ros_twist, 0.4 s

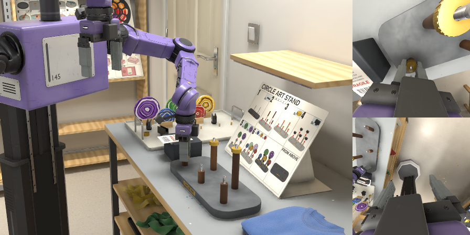R 404 -130 429, 0 0 -100, 0 -100 0, 94. L 390 251 62, 0 0 -100, 43 -90 0, 27. Base. Camera 1250 -943 665, -57 76 -30, 80 60 0

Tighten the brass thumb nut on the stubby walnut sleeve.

right_twist: {linear: {x: 0.000, y: 0.000, z: 0.000}, angular: {x: 0.00, y: 0.00, z: 0.00}}
right_gripper: {position: 0.094}
left_twist: {linear: {x: 0.000, y: -0.001, z: -0.001}, angular: {x: 0.00, y: 0.00, z: -1.85}}
left_gripper: {position: 0.019}
cmd_vel: {linear: {x: 0.000, y: 0.000}, angular: {z: 0.000}}
